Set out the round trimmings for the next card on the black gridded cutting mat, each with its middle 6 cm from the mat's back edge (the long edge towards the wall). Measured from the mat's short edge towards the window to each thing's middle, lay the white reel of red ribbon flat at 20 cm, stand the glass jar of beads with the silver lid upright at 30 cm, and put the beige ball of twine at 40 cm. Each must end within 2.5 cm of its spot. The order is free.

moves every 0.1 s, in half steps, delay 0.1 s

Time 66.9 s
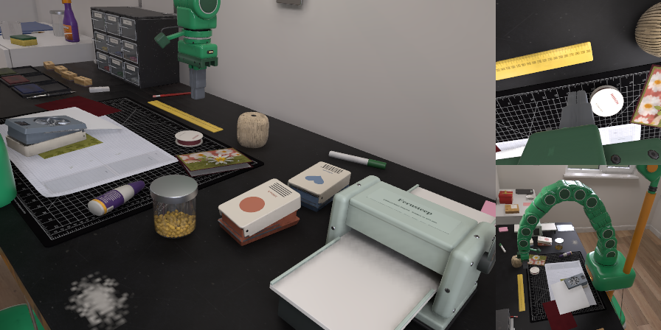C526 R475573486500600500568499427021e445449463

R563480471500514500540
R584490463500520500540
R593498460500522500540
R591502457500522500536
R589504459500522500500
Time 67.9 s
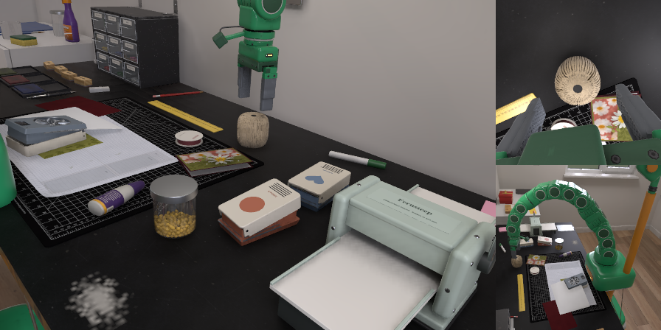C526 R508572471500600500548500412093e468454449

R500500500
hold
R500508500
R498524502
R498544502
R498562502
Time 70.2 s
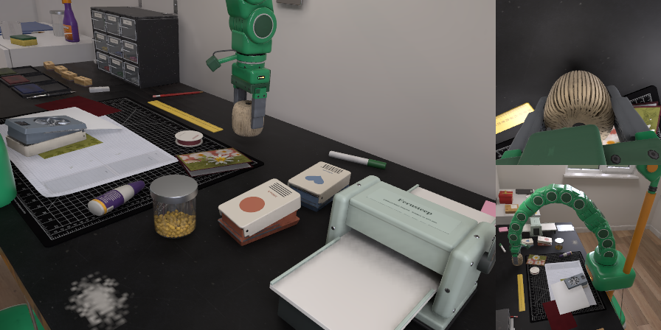C526 R501581475501600500550500414072e466458454

R405468540500480502500
R399480546500478502500
R399486546500478502500
R399494546500476502500
R400498548500476500500
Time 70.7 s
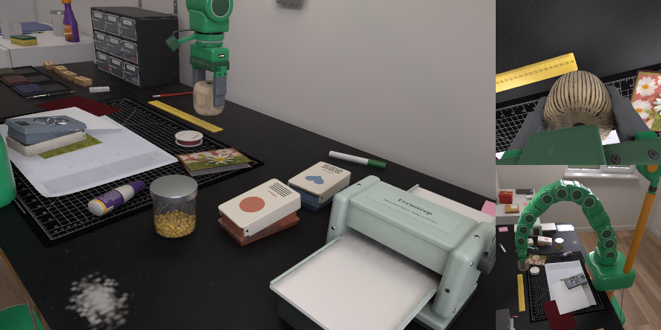C526 R473575488501600500568500427071e447451463

R398500548500478500500
R397502545500478502500
R399506546500478502500
R401514546500478502500
R405528544502480502500
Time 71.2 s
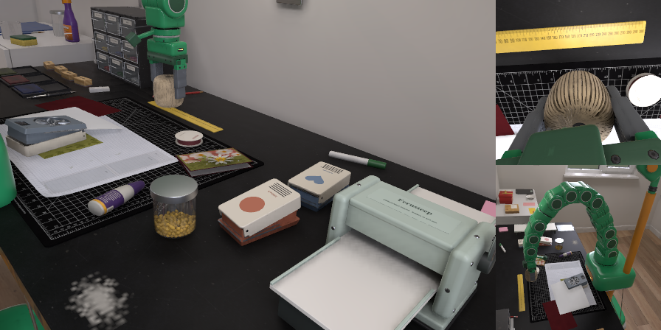C526 R449577499501600500581499441071e427449474

R413540539502482502500
R439548524
R470548513500496500500
R491538507
R496524502
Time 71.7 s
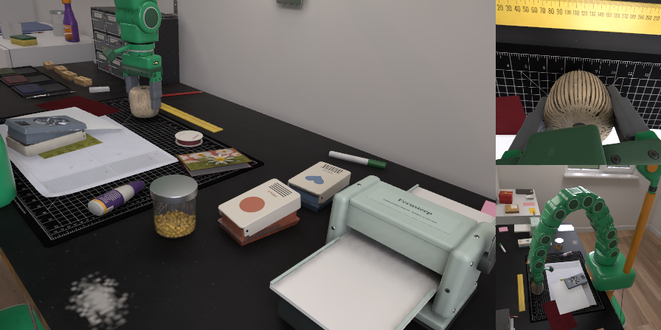C526 R436589505501600500585499448071e421458484

R498512500
R500504500
hold
hold
R500500500500500500516
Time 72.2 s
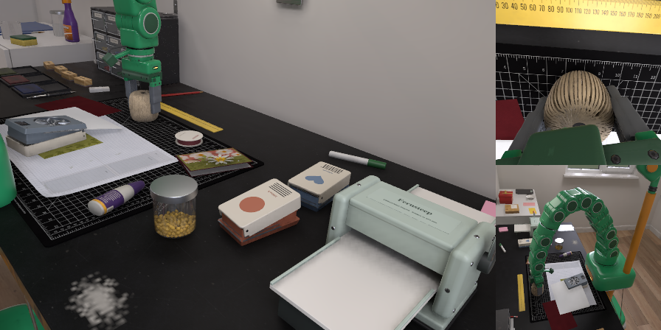C526 R436590504500600500585500448071e421459484

hold
R498498500
hold
hold
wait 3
R500480500
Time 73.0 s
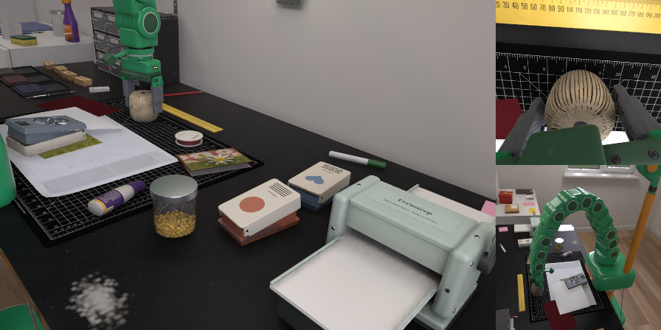C526 R435589504500600500585500448087e421458484

R500460500
R502440498
R503428490500502500500
R512432463500506500500
R521448432500510500506
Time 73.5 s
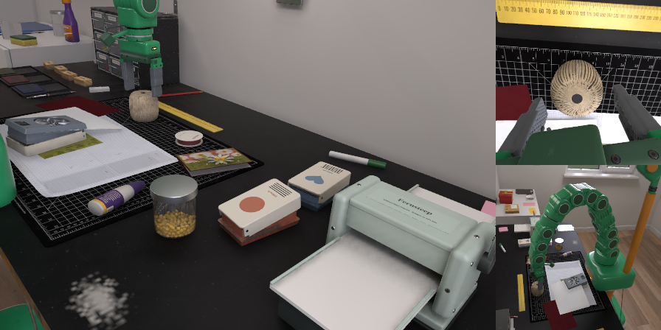C526 R437573499501600500584500445087e418446475

R529464413500518500500
R533476401498526502500
R533486395498530502500
R535488395498532500500
R534492393498532500500
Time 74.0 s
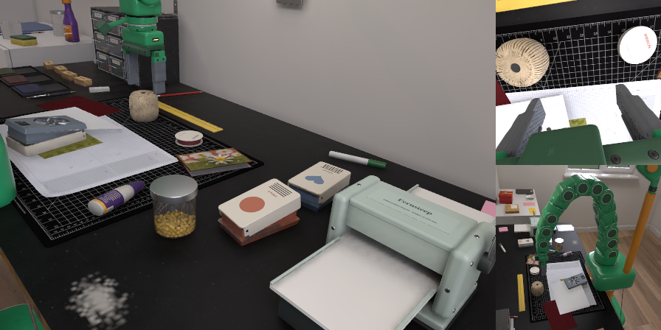C526 R445568476500600501570500428093e424439455

R534496393498532500500
R535498393498532500500
R535498395498532500500
R534500393498532500500
R534502393498532500500
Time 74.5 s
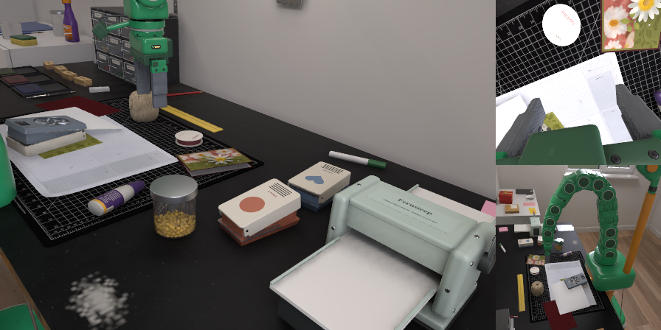C526 R454567448500600501546501411093e431437434

R534504391498532500500
R534504393498532500500
R535502393498532500500
R535502393498532500500
R535504393498532500500
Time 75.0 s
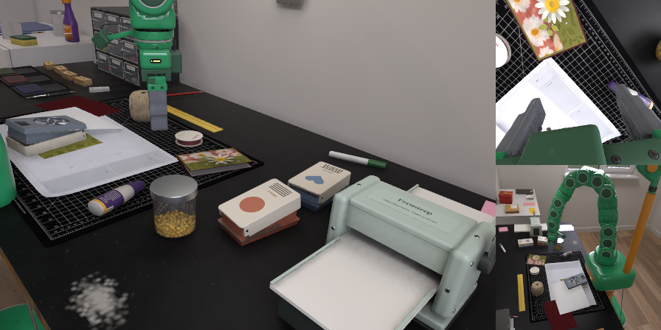C526 R464567417500600501515501401093e439437414

R534504393498532500500
R534502393498532500500
R534502393498530500500
R533504397498524500500
R528504402498518500500
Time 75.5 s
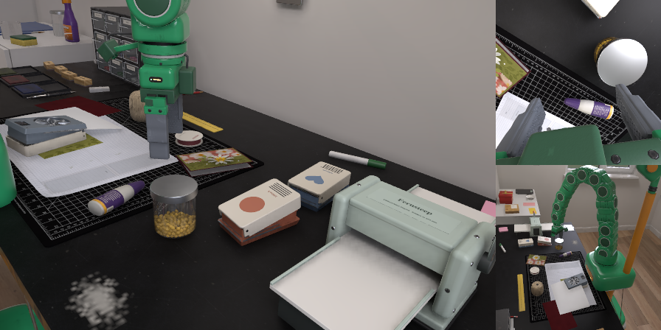C526 R473568390500600502490502401093e445438393

R522502424
R518500448496504500500
R511500473
hold
hold
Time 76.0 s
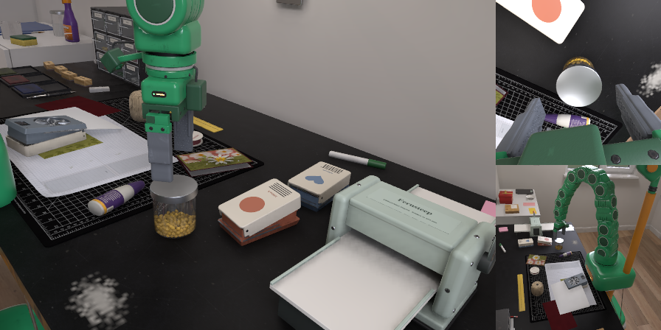C526 R476568381500600500487500401093e448439385

R500500498500500500500
R500502498
R500516498
R500534498
R500554498
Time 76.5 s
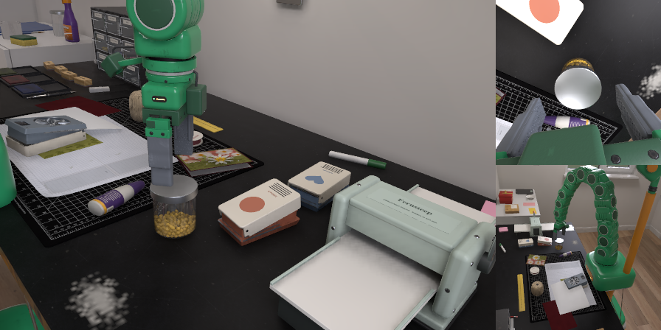C526 R476572380500600500487500401093e450442384

R500564500
R502558500500498500500
R502544500
R498532500
R500520500
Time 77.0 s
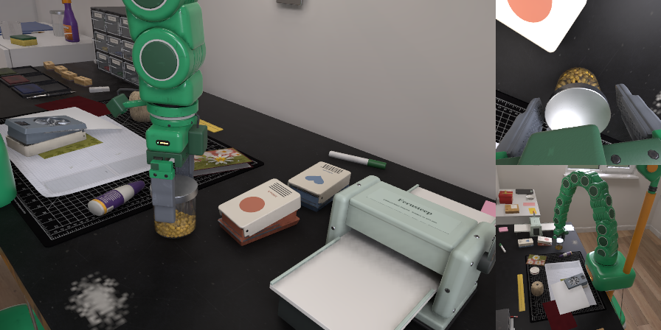C526 R476586380499600500488500401093e459453383

hold
hold
R500500500500500500474
hold
hold
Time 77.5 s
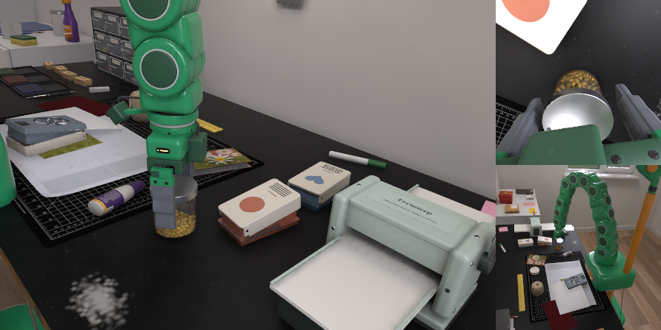C526 R476587380500600500488500401079e460454383

hold
hold
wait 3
R500480504500500500490
R497460514
R492448539
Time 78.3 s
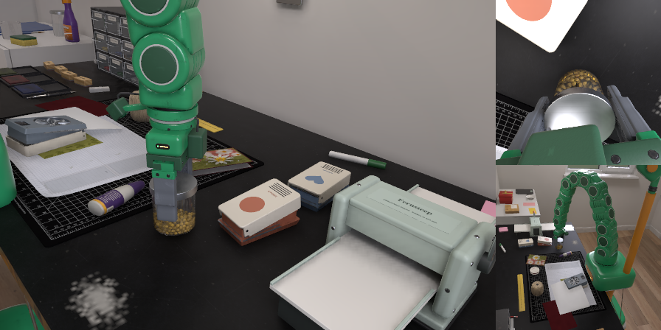C526 R476583382500600500487500401073e457450384

R485448569500498500500
R478458592500496500500
R475470606502496500500
R472482612502494502500
R472490612502494502500
